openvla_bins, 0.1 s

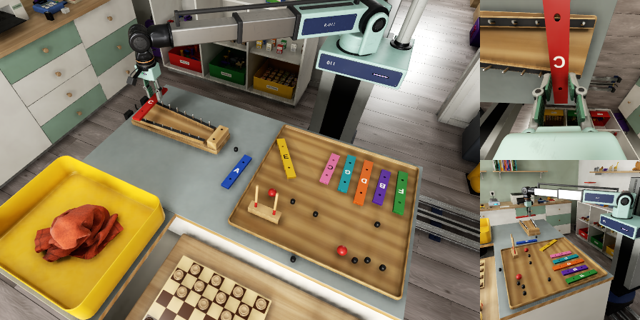R -330 -253 1150, 0 65 76, -93 -27 24, 29. Camera 812, 0 -65 -76

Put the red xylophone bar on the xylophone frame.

123 128 132 128 131 131 3
